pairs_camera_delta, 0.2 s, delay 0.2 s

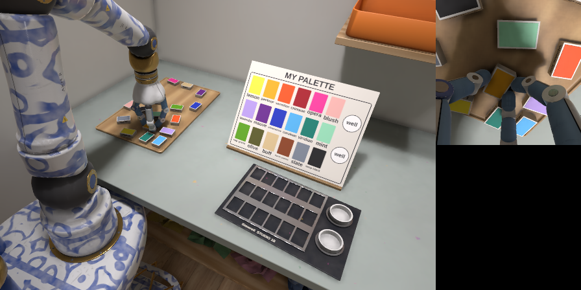R -193 -62 869, -3 76 65, 90 30 -31, 22, tips 0 -33 147, 10 6 147, -10 6 147. Base. Camera 540, 4 -77 -64

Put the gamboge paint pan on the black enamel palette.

position x=+9 y=-12 z=-16 rotation rx=-0.1 ry=-0.1 rz=+0.0 grip=-15 thumb thumb_x=+0 thumb_y=+6 thumb_z=-1 index index_x=+0 index_y=-3 index_z=-1 middle middle_x=+1 middle_y=-3 middle_z=+0 | base forward=+0 left=+0 turn_left=+0.0
